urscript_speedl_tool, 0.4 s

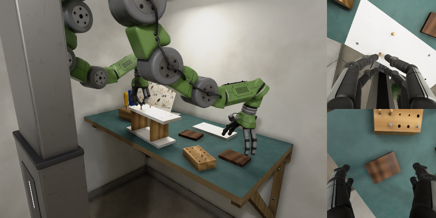R 333 405 859, -17 98 10, -35 -16 92, 126, tips 18 -79 144, 18 79 144, -18 79 144, -18 -79 144. L -129 297 1146, 0 100 0, 93 0 -36, 12, tips 18 14 147, 18 -15 146, -18 -15 147, -18 14 147. Base. Camera 503, 0 28 96, 100 0 0

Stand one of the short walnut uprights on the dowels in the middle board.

speedl(in_tool([-0.019, 0.033, 0.064, 0.37, -0.18, -0.80]), a=5) # right
rq_move(0) # right
set_thumb([0.000, 0.000, 0.000]) # right
set_index([0.000, 0.000, 0.000]) # right
set_middle([0.000, 0.000, 0.000]) # right
set_ring([0.000, 0.000, 0.000]) # right
speedl(in_tool([0.074, 0.084, -0.005, 0.00, -0.01, 0.00]), a=5) # left
rq_move(255) # left
set_thumb([0.000, -0.015, 0.000]) # left
set_index([0.000, 0.014, 0.000]) # left
set_middle([0.000, 0.013, 0.000]) # left
set_ring([0.000, -0.013, 0.000]) # left
set_base([0.000, 0.000, 0.000])
